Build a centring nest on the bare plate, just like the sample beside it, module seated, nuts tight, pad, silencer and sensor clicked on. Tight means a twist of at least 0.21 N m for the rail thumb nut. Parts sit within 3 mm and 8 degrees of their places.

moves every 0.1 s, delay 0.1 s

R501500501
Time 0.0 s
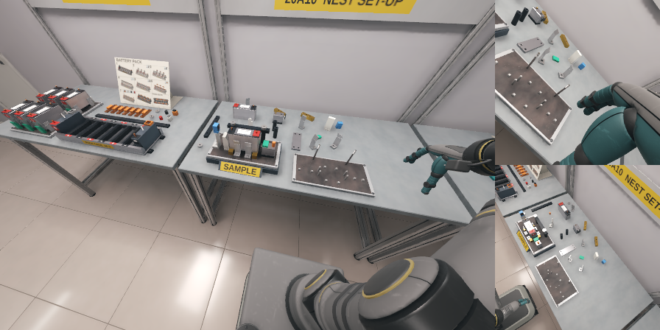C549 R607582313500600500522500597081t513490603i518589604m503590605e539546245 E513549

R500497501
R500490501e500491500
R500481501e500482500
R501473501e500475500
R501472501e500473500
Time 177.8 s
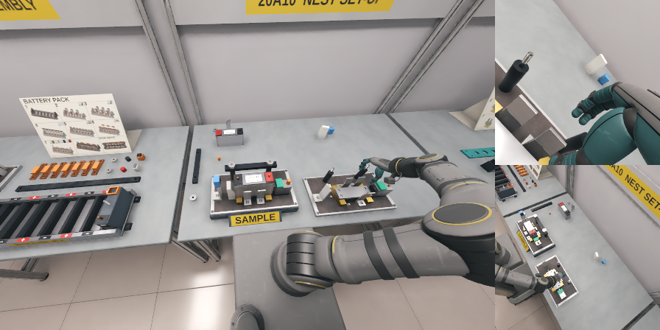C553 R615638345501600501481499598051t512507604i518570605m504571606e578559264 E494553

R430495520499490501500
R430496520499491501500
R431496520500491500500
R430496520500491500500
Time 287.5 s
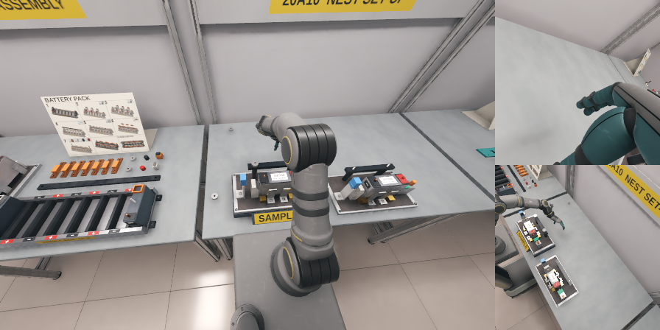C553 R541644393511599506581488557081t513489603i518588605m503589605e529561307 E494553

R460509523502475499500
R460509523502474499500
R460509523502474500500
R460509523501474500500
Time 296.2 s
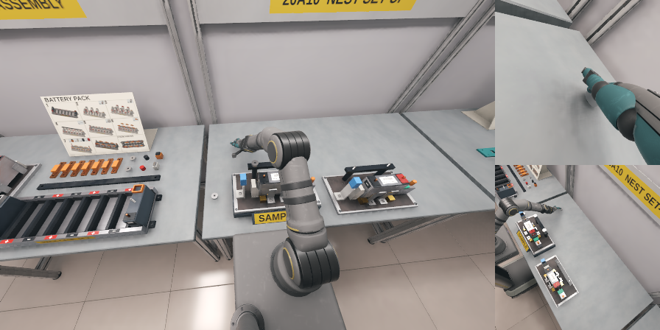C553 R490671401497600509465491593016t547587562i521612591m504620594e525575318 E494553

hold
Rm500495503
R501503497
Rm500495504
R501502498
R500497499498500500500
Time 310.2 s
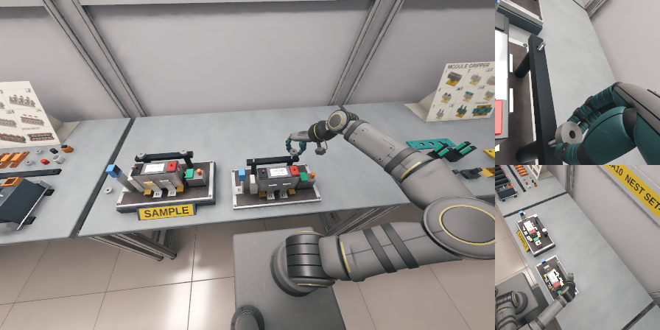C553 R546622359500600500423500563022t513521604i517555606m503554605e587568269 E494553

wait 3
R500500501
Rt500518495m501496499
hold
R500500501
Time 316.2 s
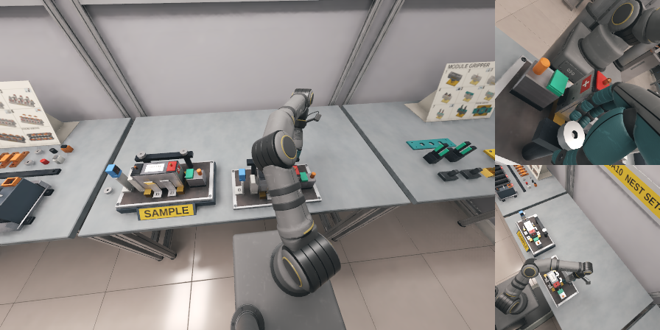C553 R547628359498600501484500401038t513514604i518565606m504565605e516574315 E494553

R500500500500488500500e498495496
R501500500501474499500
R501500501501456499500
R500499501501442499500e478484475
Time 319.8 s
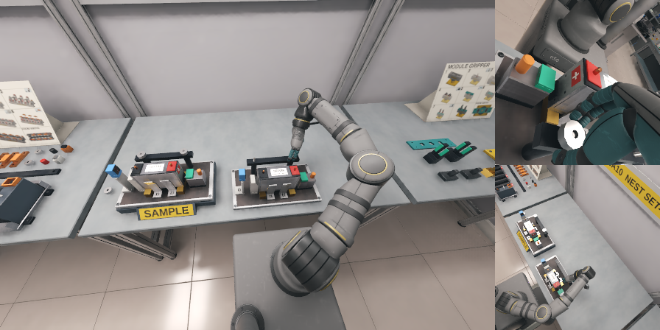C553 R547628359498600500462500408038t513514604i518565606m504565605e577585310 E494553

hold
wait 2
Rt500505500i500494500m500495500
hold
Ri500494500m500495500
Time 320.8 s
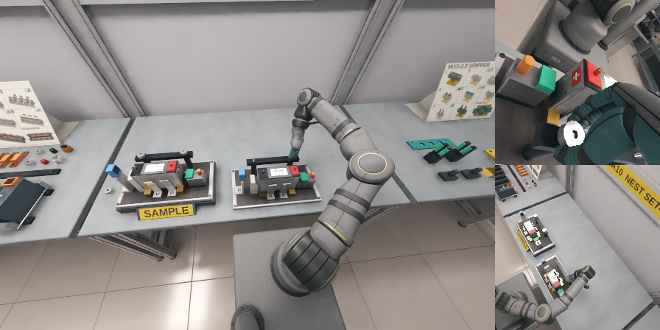C553 R547628359499600501462500408025t513519604i518556606m504556606e577585310 E494553

Rt500502500i500496499m500499500
Rt501510498i499492498m500498499
Rt501516497i499488497m500496498
R500500501500503500500t501515496i499488496m500495497
R500500501500510500500t501515496i499487496m500494498e502493494
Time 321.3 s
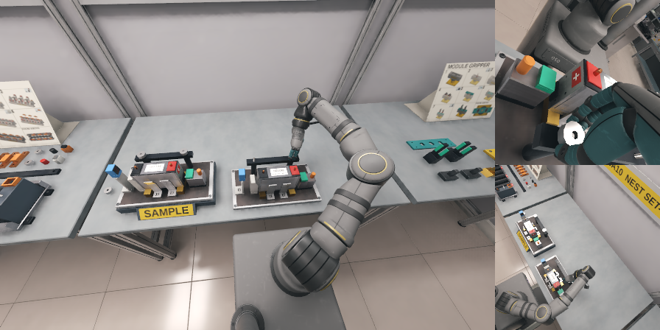C553 R547628359499600501461500408022t513521604i518555606m504555605e577585310 E494553

R500501500500524500500t501516496i499486496
R499501500500542501500t501517496m500493498
R499500501500557501500i499486495
R499500501499565501500t502517495
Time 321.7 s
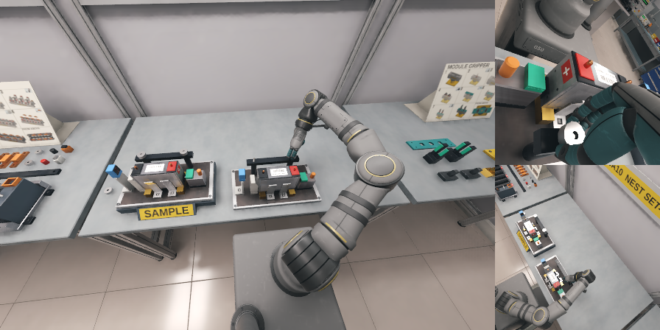C553 R547628359499600501430500429021t512521604i518554606m504555605e581582304 E494553

R499500502499568501500
R499500502499569502500
R500500502499570502500
R500500502499570502500
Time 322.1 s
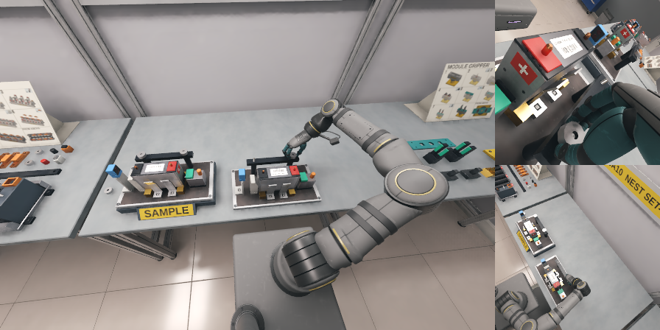C553 R546628359500600501400500498021t513520604i518554605m503555605e586573286 E494553

R500500502499570502500
R500499502500570502500
R501499502500570501500
R501498502500569501500
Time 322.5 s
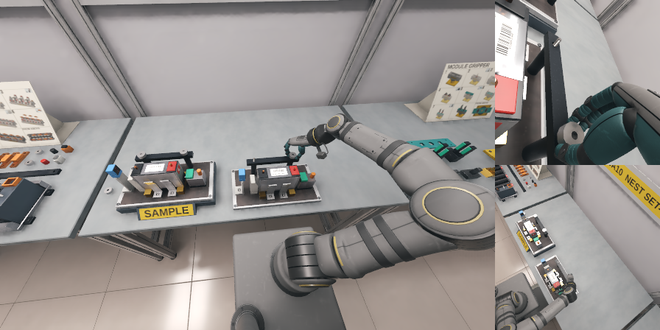C553 R546628360499600501428499570021t513520604i518554605m503554605e576558269 E494553

R502499502500565501500
R502500502500557501500e424471490
R502501501499550501500e439483496
R501501501499545501500t500518495m500495498
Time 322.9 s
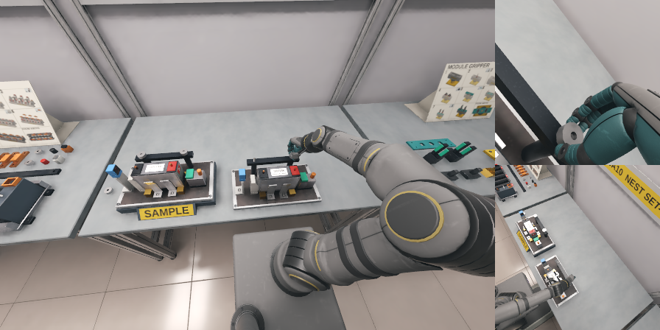C553 R547628360499600501489499599021t513520604i518554605m503554605e551546264 E494553

R501501500499544501500e469495502
R501501500499543501500
R502500501500545501500
R502500501500552501500
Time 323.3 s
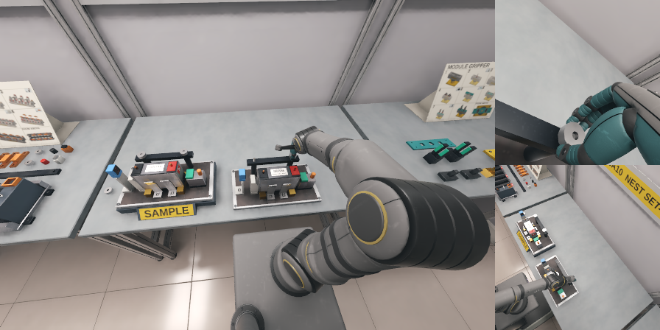C553 R546629360498600500537501593021t511521604i518554605m503555605e542545266 E494553

R502500500500560500500
R503501500500566500500e464505535
R503501499499569499500
R502499499499570499500e429520543
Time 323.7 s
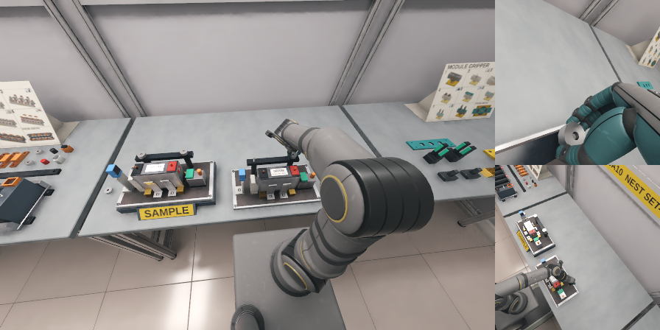C553 R547629361497600500587502548021t511520604i518553605m503554605e533546276 E494553

R501498499499571499500
R500498498500570500500
R500499498500569501500t503519495i500489497m500496499
R499499498499569501500
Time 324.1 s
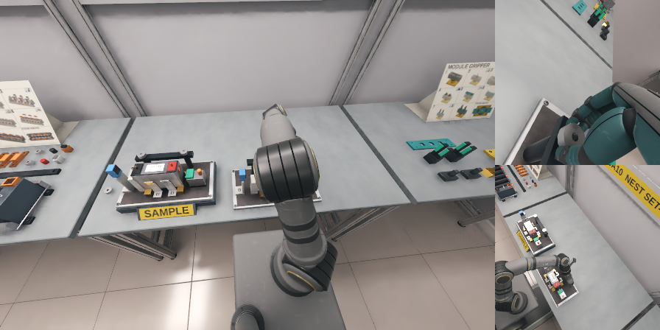C553 R548628360499600502596501470021t511519604i518552605m503554605e512556291 E494553

R499500499499569501500
R499500499499569502500e504537549
R498500499499569502500
R498499500499568502500e523524536
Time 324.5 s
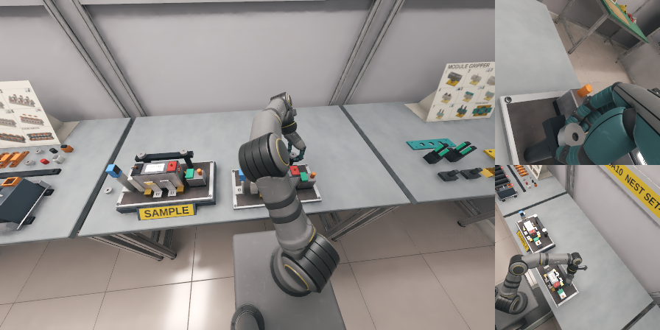C553 R548628359500600502546501411021t511520604i519552605m503554605e511568307 E494553

R498499500499565502500
R498499501499547502500
R499499501
hold
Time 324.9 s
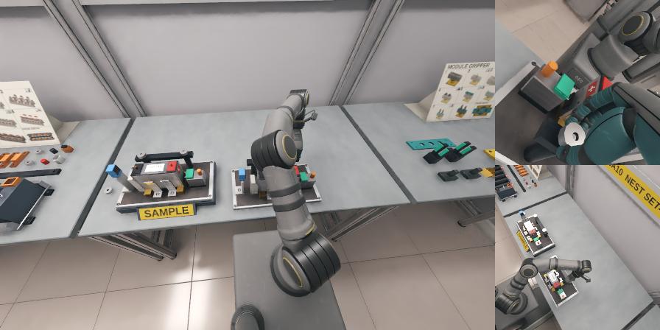C553 R547629359500600500490500401021t511520604i519552605m503555605e517573315 E494553

Rt505518495i498488496
hold
R499499501501500501500
Rt502509498i499494498m500497499
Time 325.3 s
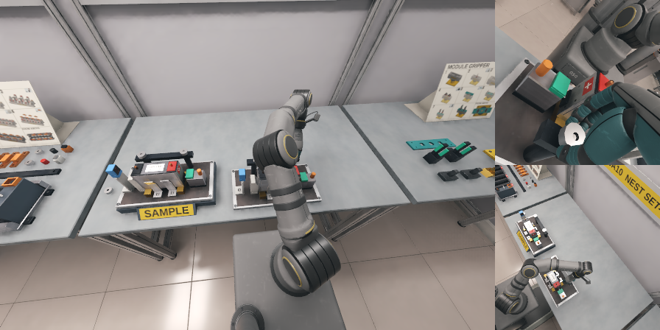C553 R548629359500600500487500401021t511520604i518553606m503555605e517573315 E494553

Rt499500500i501500500m501500500
Rt500499500i501501500m500501500
Rt500499500i501501500m500502500
Rt500498500i500502500m500502500
Rt500497500i500502500m500503500
R499499501t501493500i499511499m500508500
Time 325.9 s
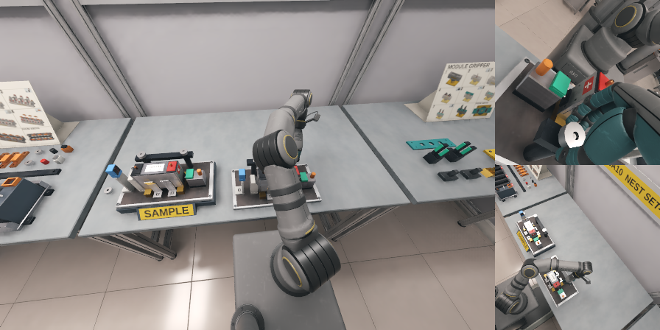C553 R547629359499600501487500401027t510517604i519556606m503558606e517573315 E494553

Rt502495500i499512499
Rt502498500i499508500
Ri499502500
R501499500500496500500i500499500
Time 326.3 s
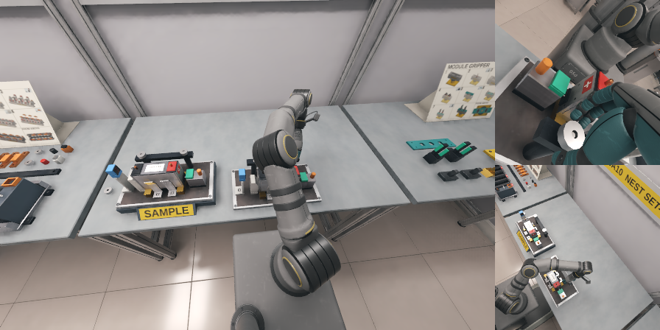C553 R547628359499600501487501401040t512513604i518566605m503565606e517573315 E494553

R501500500500488500500e492502498
R501500500501474500500t500501500i500499500
R500500500501457500500
R500499501501443500500
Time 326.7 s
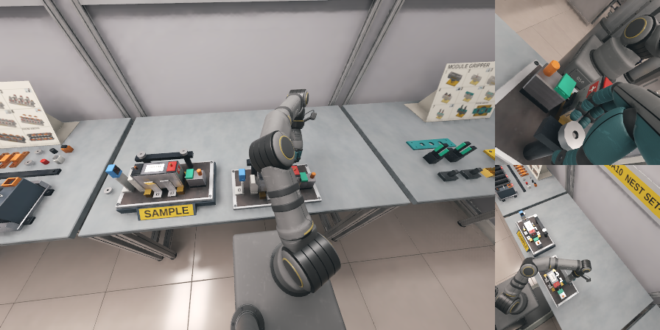C553 R547629359499600501512502401039t513514604i518565605m503565606e513573312 E494553

R500499501500435499500
R500499501500432498500e479473458
R501499501501432498500
R500499501501432499500
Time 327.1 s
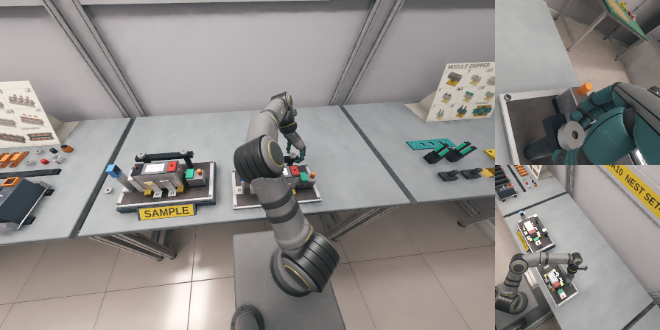C553 R548628360498600501576502435038t513514604i518565605m503565606e506565300 E494553

R500499501501431499500e511462445
R500499501501431499500
R499500501501431499500e542461447
R499501501501436499500e559465454
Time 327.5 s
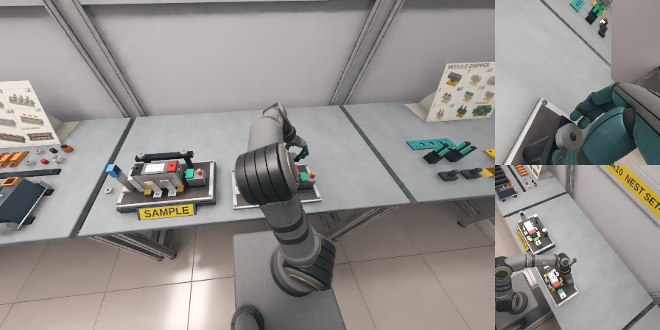C553 R548627360499600501600501507038t513514604i518565605m503565606e512552283 E494553

R498502500501444499500
R498504500500451500500e593483475
R498505500500452500500e602495480
R499502501501446500500e603508478
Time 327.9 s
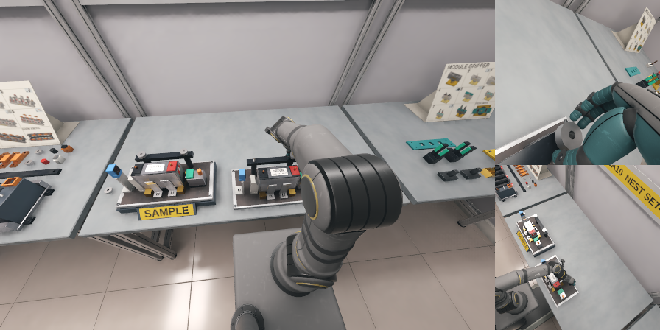C553 R547629360499600500578501563038t513514604i518565605m503565606e539545273 E494553

R499498502502439500500
R499497501502435500500
R500498501502433499500
R501499501502433499500
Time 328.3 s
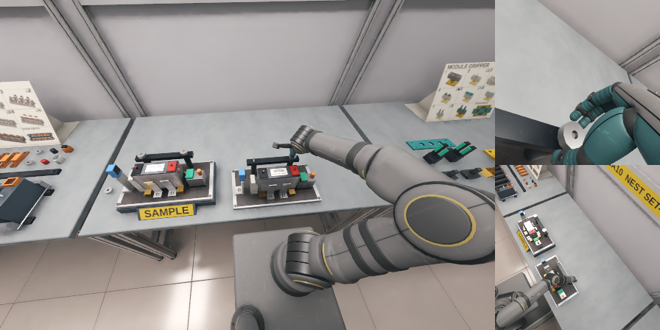C553 R546628360499600500517501599038t513514604i518565605m503565606e571554265 E494553

R501500501502432500500
R500501500501432500500
R500502499501431500500e551589529
R500502499501431500500
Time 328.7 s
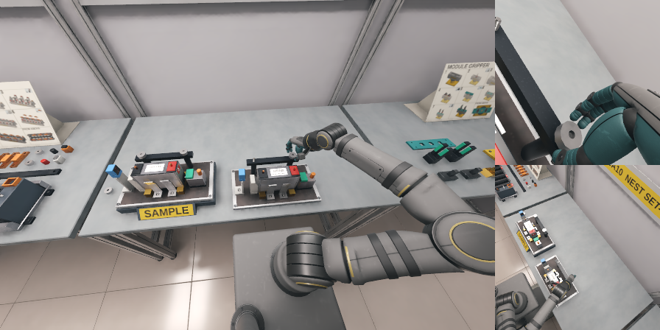C553 R546628360499600500444499583038t513514604i518565605m503565606e595581268 E494553

R500502499501431500500
R499501500501431500500e500545556
R499501500501431500500
R500500500501431500500
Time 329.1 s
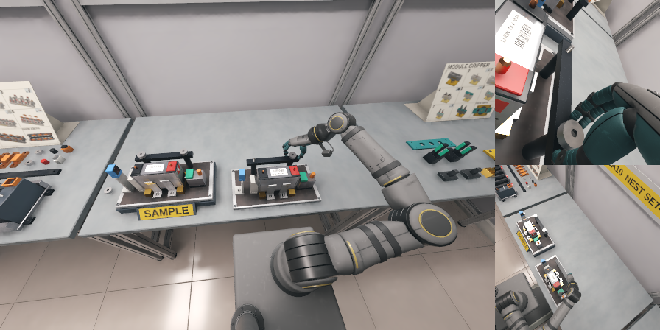C553 R546628360499600501402499519038t513514604i518565605m503565606e598598285 E494553

R500500499501431499500
R500499500500431499500e467492554
R500499500500431498500e462476547
R501498500501432498500e459463539
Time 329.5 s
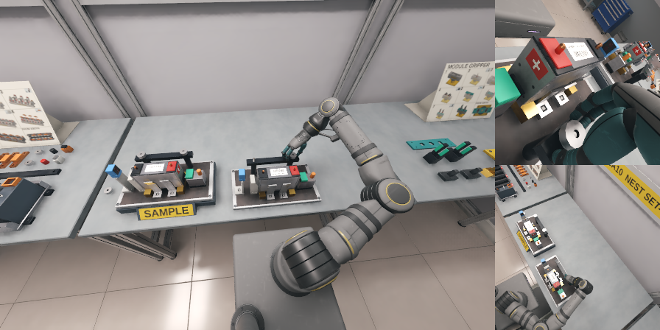C553 R547629359498600501417499444038t513514604i518565605m503565606e589598303 E494553

R501497500501440499500e461460528
R501496501501460499500
hold
hold
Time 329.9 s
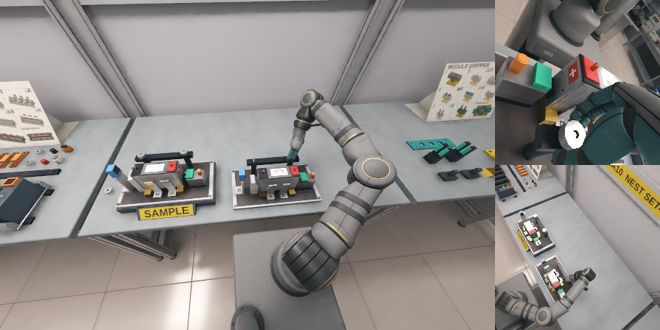C553 R547629359498600501457500410038t513514604i518565605m503565605e579588310 E494553

hold
hold
R500500500t500501500i500498500m500498500
Rt500505500i500495500m500495500
Rm500495500
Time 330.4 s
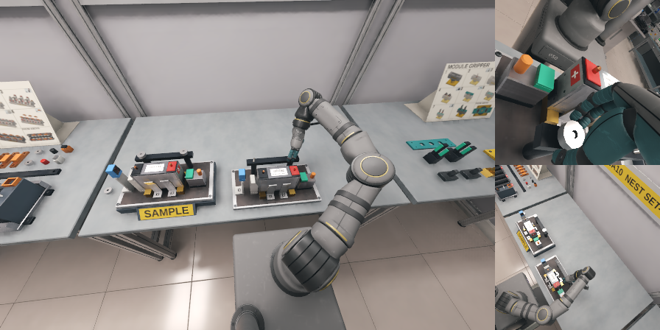C553 R547628359499600501458501409035t513515604i518563605m503563605e579588310 E494553

Ri500495500m500495500
Rt500504500i500495500m500494500
Rt500504500i500495500m500494500
Ri500495500m500494500
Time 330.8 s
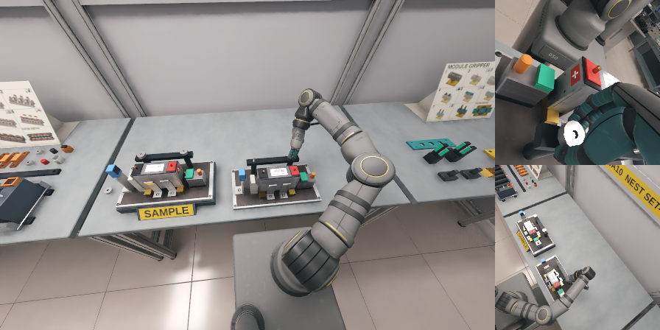C553 R547628359499600501458501409025t513520604i518557605m503557606e579588310 E494553

Rt500502499i500498499m501499499
Rt501509498i500495498m501498498
Rt501515496i499491497m501496498
Rt501517495i499489497m500494498
R500500500499506500500i499489497m500493498e499493497
R500500500499515500500
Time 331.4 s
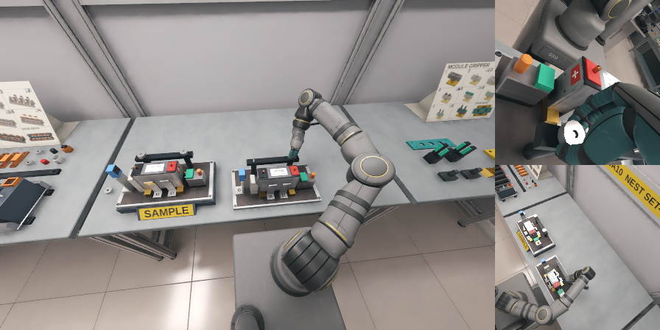C553 R547629359499600501457500410022t513521604i517556605m503556605e579587309 E494553

R500500500500532500500t502516496i500489497e510486482
R500500500500548501500
R499500500500560501500
R500500500499566501500
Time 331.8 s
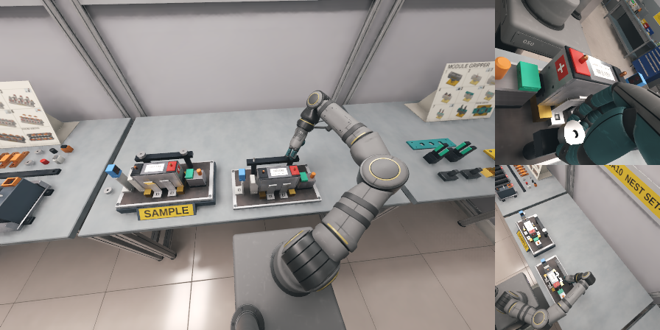C553 R547628359499600502422500438022t512521604i518556605m503555605e583582301 E494553

R499500501499568501500
R499499501499569502500
R499499501499569502500
R500499501499570502500
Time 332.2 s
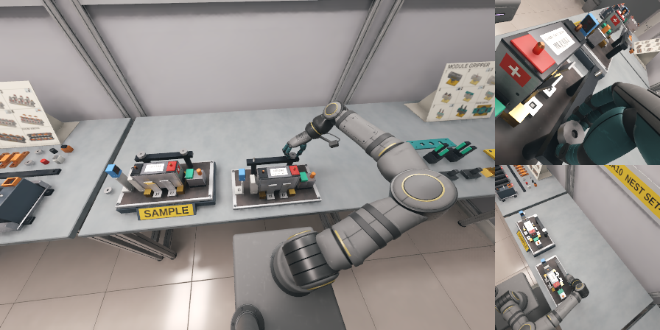C553 R546628360500600501401500511022t512521604i518556605m503555605e587573283 E494553

R500499501499569502500
R500499501500569501500
R500499502500569501500
R500498502500568501500
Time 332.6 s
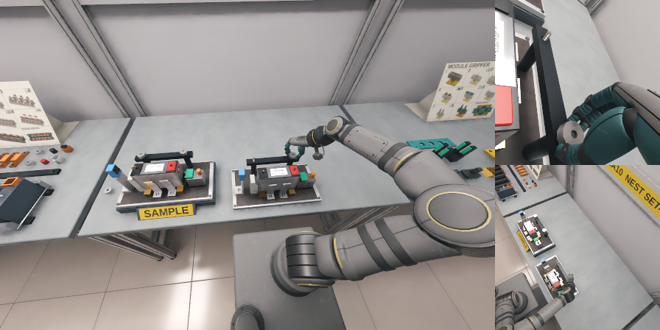C553 R546628360499600500438499578022t512521604i518556605m503555605e574556267 E494553

R500499502500562501500e417461487
R500501501500555501500t503518495m500495498
R500501501500548501500e445486500
R500502501499545501500
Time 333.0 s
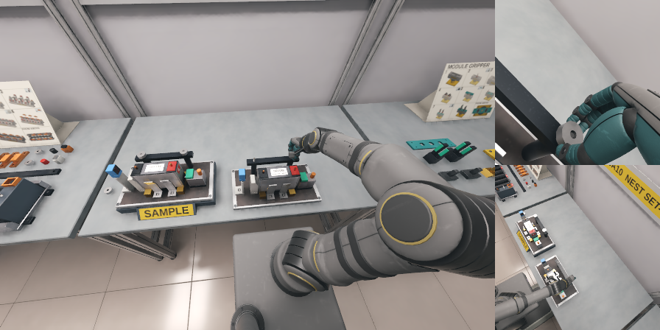C553 R547628360499600501500499600021t512521604i518555605m503555605e549546264 E494553

R500501502499544501500e476497506
R501500502500545501500
R501500502500550500500
R501500502500557500500t505517495
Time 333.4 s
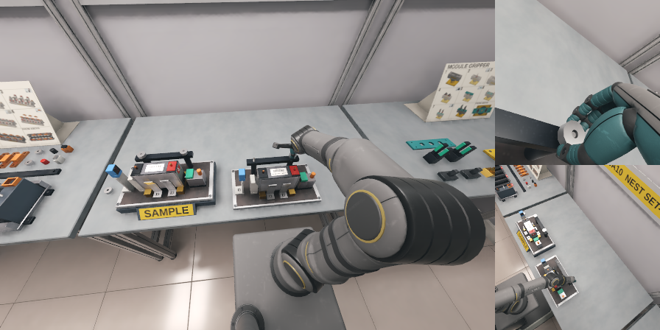C553 R547629360498600500549501587021t511521604i518555605m503555605e541545267 E494553

R501501501499564499500e463503535
R502500501499567499500e444509540
R501499501499570499500
R501497501500571498500m501497499
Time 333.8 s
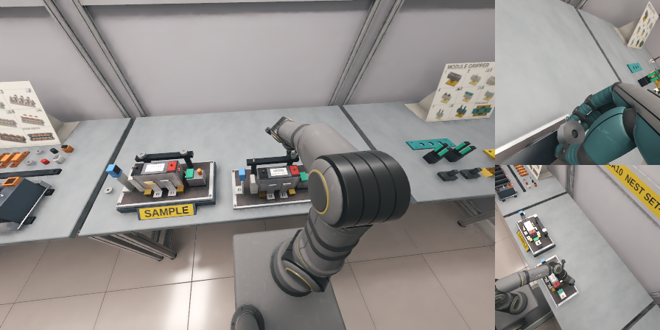C553 R547629360497600500595502532021t513520604i518555605m503553604e527547279 E494553

R500498501500570499500
R501499501499569500500
R501499501499568501500
R500499501499568501500
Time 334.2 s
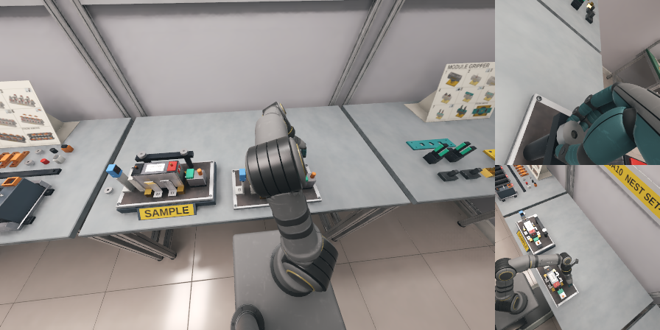C553 R548629360499600501589502455021t512520604i518555605m504554605e510559295 E494553

R500499500499568501500
R500499500499569501500e513533545
R501499500498569502500
R501498500498568502500
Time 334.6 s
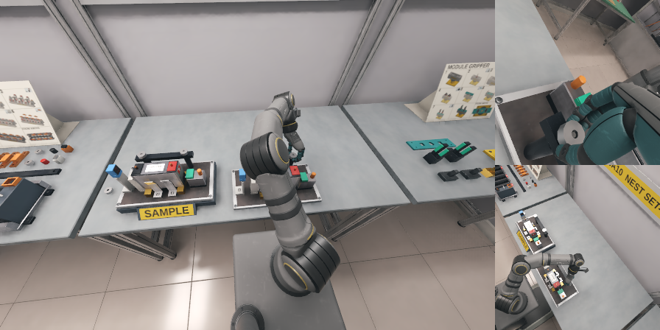C553 R547629359499600502531502405021t512521604i518555605m504554605e512570310 E494553

R501498500499554502500
R501498500499533501500t506518495
hold
hold
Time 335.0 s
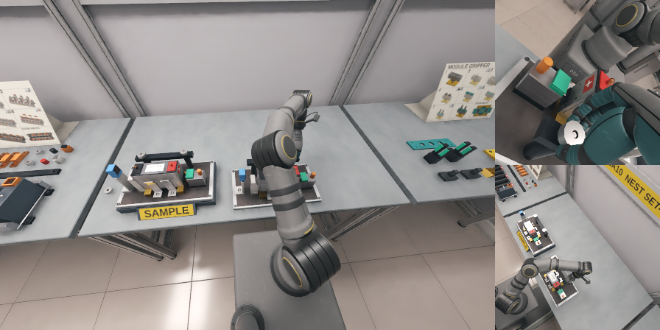C553 R547629359499600501484500401021t512521604i518555605m504555605e517574315 E494553

hold
R501498500
Rt504513497i499493498m500497499
Rt501504500i500498500m500499500
Rt500499500i500501500m500501500
Rt500499500i500501500m500502500
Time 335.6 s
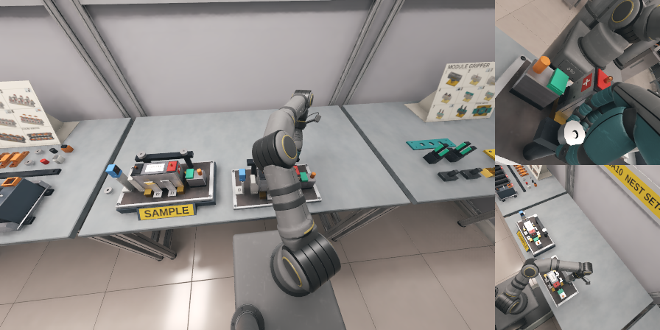C553 R547629359499600500483500402023t512519605i518556605m503555605e517574315 E494553

Rt501498500i500502500m500502500
Rt501498500i500502500m500503500
Rt501494500i500506500m500507500
Ri500506500m500507500
Rt500497500i500505500
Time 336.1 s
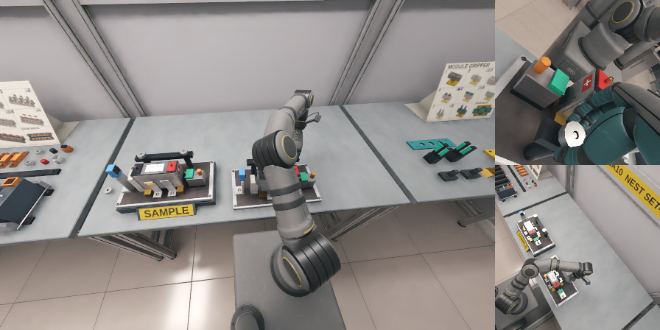C553 R547629359499600501483500401033t512515605i518560605m503561605e517574315 E494553

hold
R500499500500499500500
R500499501500492500500
R500500501500481500500
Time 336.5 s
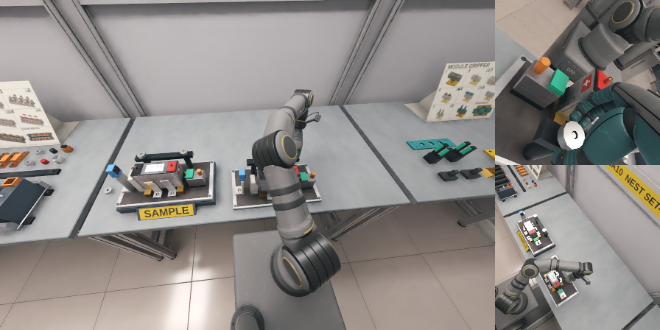C553 R547629359499600501484500401038t512513605i518564605m503564605e516574315 E494553

R501500501501463500500i499501500
R501500500501447499500
R501499500501437499500
R500499501501432499500e476475461
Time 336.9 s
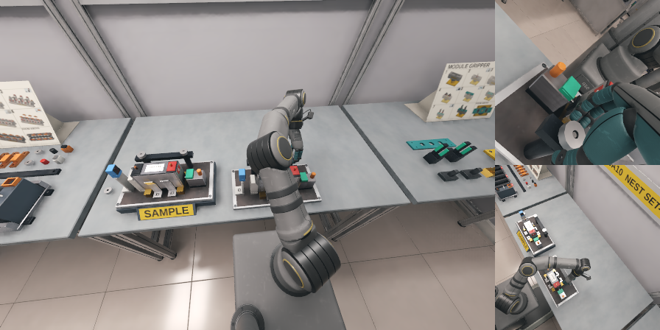C553 R547629359498600501526502404038t512513605i517564605m503564605e510571309 E494553

R500499501501431499500
R500499501501430499500e493464449
R500499501501430498500
R500500501501430498500e518461445
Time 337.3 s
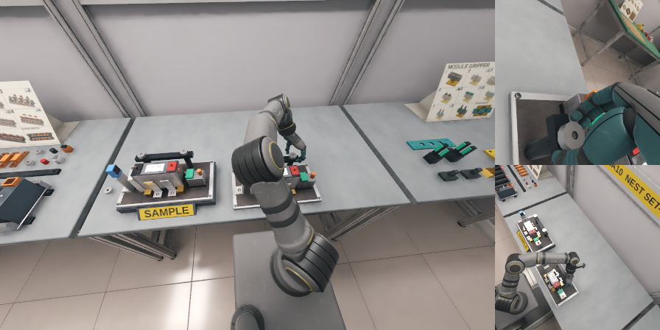C553 R548628360498600501586502450038t512514605i517565605m503564605e506560294 E494553

R500500501501430498500
R499500501501433499500e549464450
R498501501500444499500
R498502500500456500500
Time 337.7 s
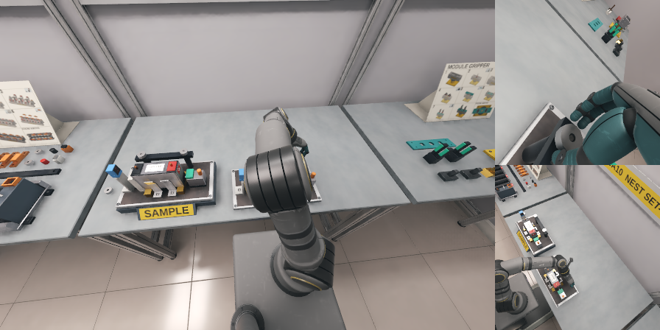C553 R548628360499600501597501525038t512514605i517565605m503564605e519548277 E494553

R499503500500464500500e571486482
R499504500500468500500
R500503501500461500500
R499501502501450500500
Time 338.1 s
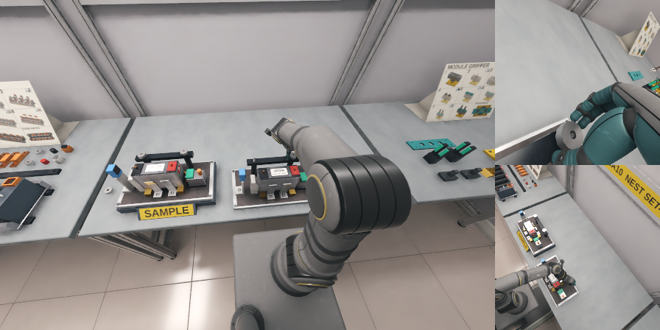C553 R547629360499600500578501563038t512514605i517565605m503564605e544545272 E494553

R499498502502440500500
R500497500502434500500
R500497500502432500500
R501498500502431500500
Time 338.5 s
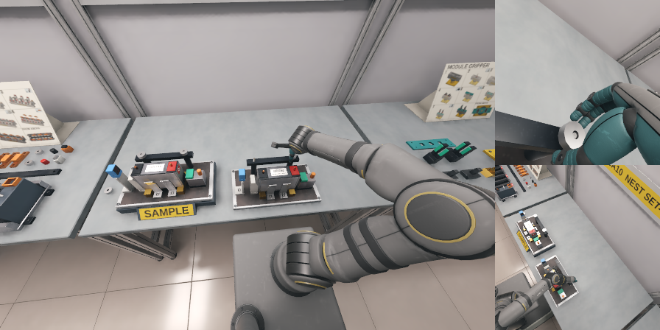C553 R546629360499600500521501598038t512514605i517565605m503564605e575557265 E494553

R501500501502431500500
R500502500502431500500
R500502500501430500500
R499502500501430500500e522570544
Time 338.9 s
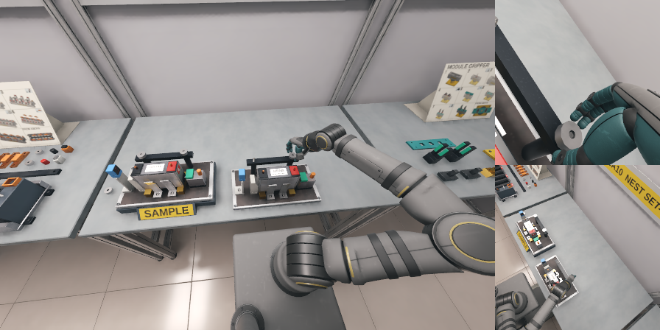C553 R546628360499600500447499585038t512514605i517565605m503564605e597584269 E494553

R499501500501430500500
R499501499501430500500
R500500499501430500500e485525560
R500500499501430499500
